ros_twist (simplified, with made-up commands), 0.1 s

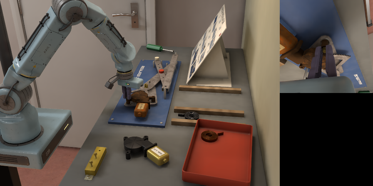R 427 246 54, 0 0 -100, -95 31 0, 9. Base. Camera 768 -1007 727, -19 87 -46, 98 20 -4

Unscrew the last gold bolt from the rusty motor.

twist: {linear: {x: 0.000, y: 0.000, z: 0.000}, angular: {x: 0.00, y: 0.00, z: 0.33}}
gripper: {position: 0.000}
cmd_vel: {linear: {x: 0.000, y: 0.000}, angular: {z: 0.00}}
